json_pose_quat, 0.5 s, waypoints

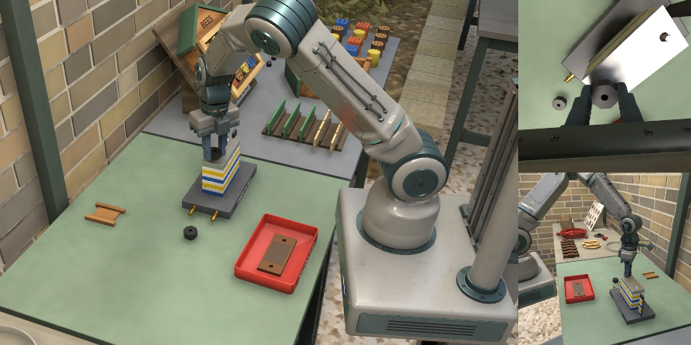R 466 -241 152, 0 0 -100, -80 -60 0, 31. Base. Camera 339 897 944, 1 -80 -60, -100 -5 5
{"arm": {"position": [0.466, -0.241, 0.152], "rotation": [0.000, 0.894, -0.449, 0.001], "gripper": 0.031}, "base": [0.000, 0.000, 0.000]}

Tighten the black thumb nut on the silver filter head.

{"arm": {"position": [0.465, -0.239, 0.148], "rotation": [0.000, 0.974, -0.224, -0.004], "gripper": 0.044}}
